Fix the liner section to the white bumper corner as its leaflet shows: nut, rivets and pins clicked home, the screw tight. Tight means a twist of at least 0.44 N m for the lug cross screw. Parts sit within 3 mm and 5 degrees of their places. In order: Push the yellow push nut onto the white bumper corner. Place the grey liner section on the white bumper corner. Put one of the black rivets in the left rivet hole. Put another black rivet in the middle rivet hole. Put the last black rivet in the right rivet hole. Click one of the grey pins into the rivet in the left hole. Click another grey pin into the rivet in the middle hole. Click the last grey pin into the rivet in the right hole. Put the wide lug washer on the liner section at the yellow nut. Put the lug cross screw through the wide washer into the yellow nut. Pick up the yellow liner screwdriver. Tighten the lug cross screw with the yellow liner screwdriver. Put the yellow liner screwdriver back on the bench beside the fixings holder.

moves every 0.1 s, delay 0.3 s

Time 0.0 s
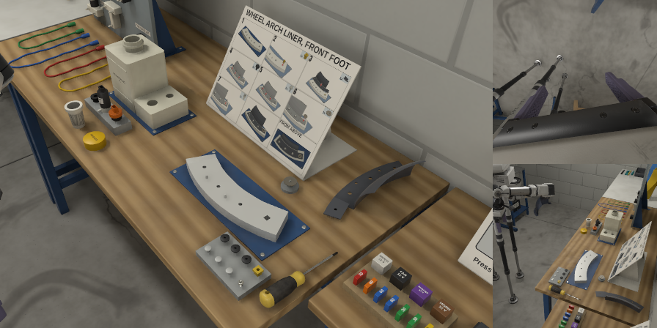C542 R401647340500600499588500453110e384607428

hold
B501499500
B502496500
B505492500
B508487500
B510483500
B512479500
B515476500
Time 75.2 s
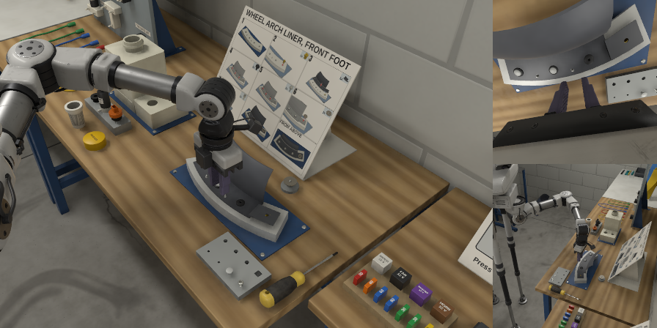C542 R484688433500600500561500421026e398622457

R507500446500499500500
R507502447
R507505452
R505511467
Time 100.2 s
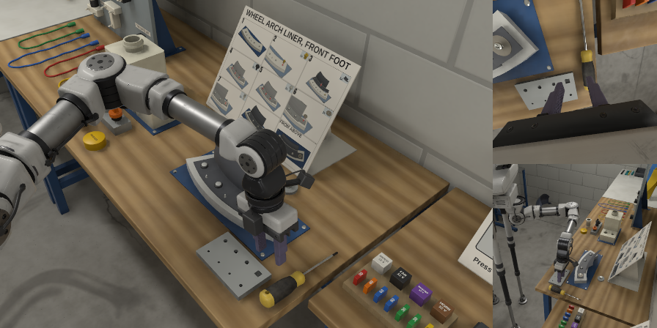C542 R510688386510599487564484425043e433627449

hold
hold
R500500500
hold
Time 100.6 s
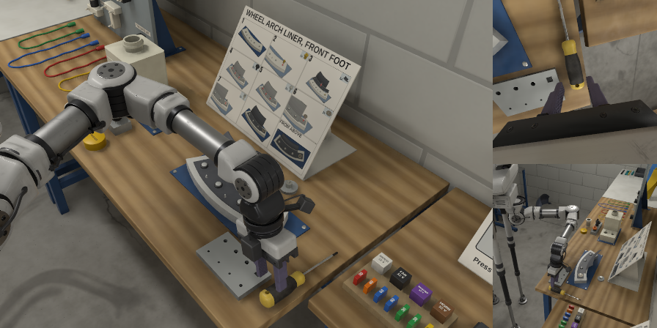C542 R510693380512598485563481424043e434630448

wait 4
R501508498500501500500
R501515495
R501518495
R502516496
R502515497
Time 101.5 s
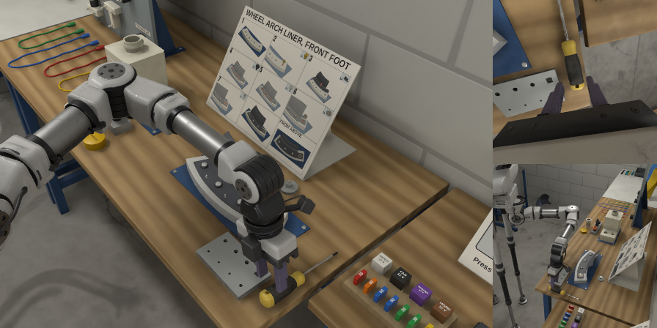C542 R510695379512598485562481424043e435632448

R502513498
R501508499
hold
hold
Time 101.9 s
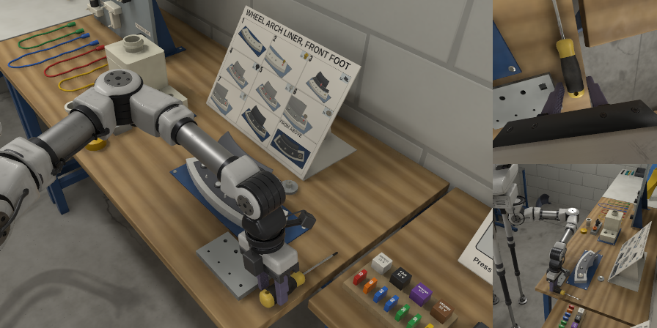C542 R511702378511598485562481424043e437635447

R500500500
R500500500501501500497
hold
R500500500500500500500
hold
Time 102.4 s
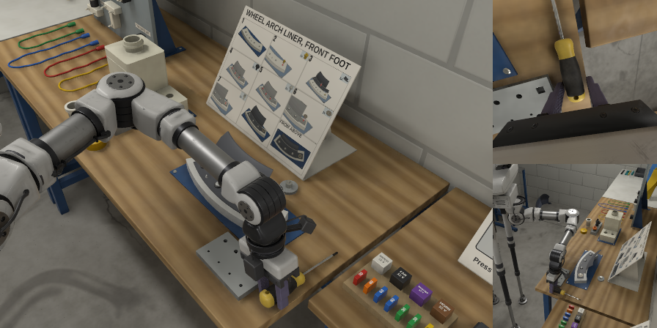C542 R511704378512598485562481424043e437635447

hold
hold
hold
R500500500500500500496
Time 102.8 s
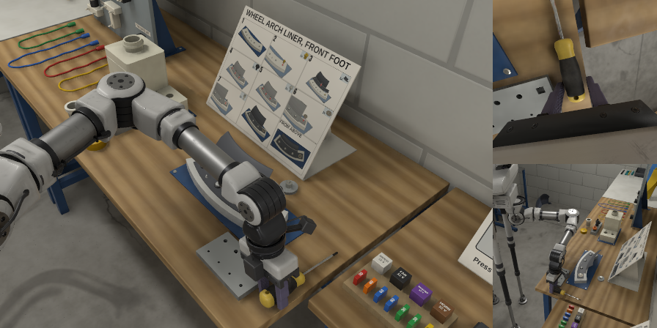C542 R511704378511598485562481424043e437635447

hold
R500500500500500500497
hold
R500500500500500500497
hold
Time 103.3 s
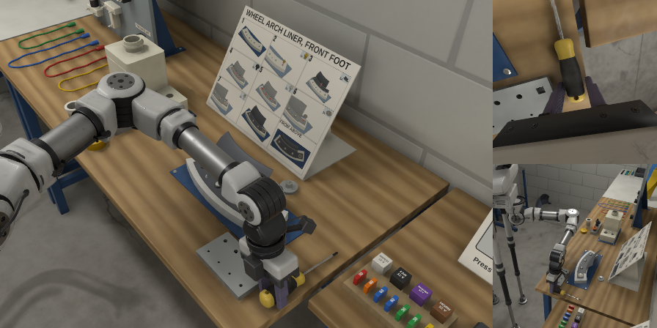C542 R511704378511598485562481424036e437635447

R500500500500500500497
hold
hold
hold
hold
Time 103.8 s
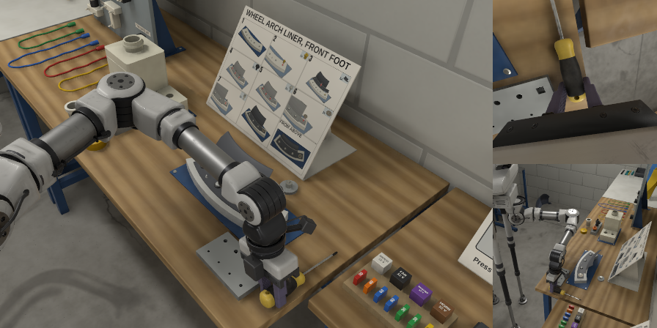C542 R511704378512598485562481423032e437635447

R501491501504499497496
R503482502508497495509
R503479503510497494500
R503482503511497493500
R504485503511498492500
R504486503511498492500
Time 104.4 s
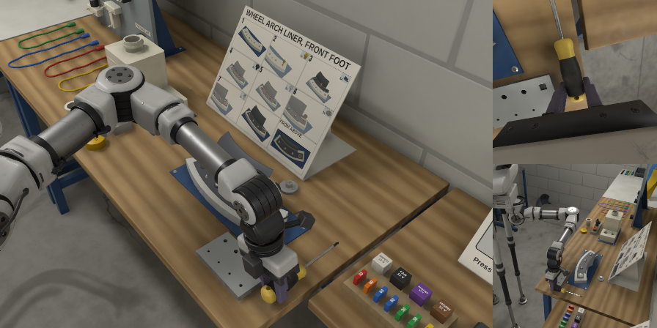C542 R512698378518598495563485424032e438629446

R503488503511498492500
R503490503511499491500
R503491503511499491500
R503491503511499491500e507490493
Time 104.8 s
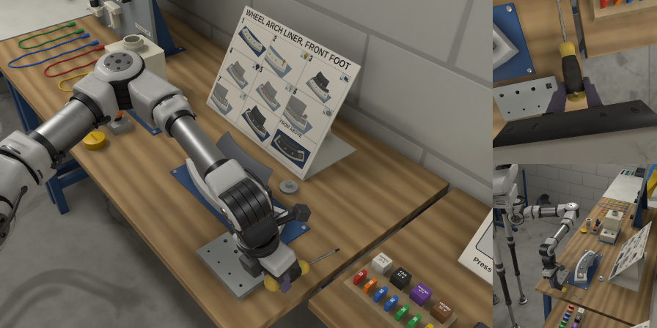C542 R513692380529595511564489424032e440620443

R503492503511499491500
R503493503510500491500
R503493502510500491500
R503494502510500491500
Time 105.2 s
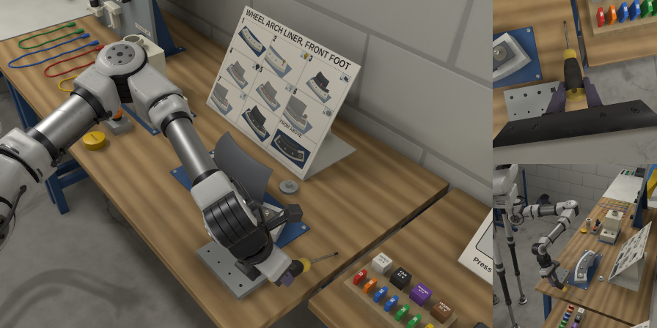C542 R515688381541587526564493423032e443616440

R502494502511500491500
R502495502510500491500
R502496502510500490500
R502496502510501490500
